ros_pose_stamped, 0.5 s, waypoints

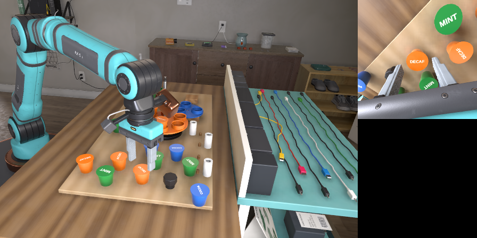R 729 -578 81, 0 0 -100, -82 58 0, 58. Camera 820 -1137 492, 0 89 -45, 100 2 4
pose: {position: {x: 0.7292, y: -0.5778, z: 0.0806}, orientation: {x: -0.460, y: 0.888, z: -0.001, w: 0.000}}
gripper: {position: 0.0584}

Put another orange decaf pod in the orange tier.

pose: {position: {x: 0.7292, y: -0.5777, z: 0.0526}, orientation: {x: -0.464, y: 0.886, z: 0.003, w: -0.001}}
gripper: {position: 0.0554}
